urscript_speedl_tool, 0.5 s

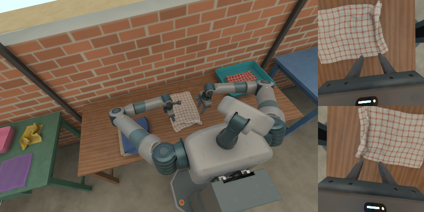R 225 1093 672, -14 99 -3, -23 0 97, 59. L -9 1094 618, 14 99 3, 23 0 -97, 58. Base. Camera 1198, -9 83 56, 99 11 0

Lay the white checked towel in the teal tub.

speedl(in_tool([0.006, 0.019, 0.073, 0.00, 0.02, 0.05]), a=5) # right
rq_move(138) # right
speedl(in_tool([-0.005, -0.035, 0.072, -0.01, 0.02, 0.05]), a=5) # left
rq_move(140) # left
set_base([0.000, 0.000, 0.000])
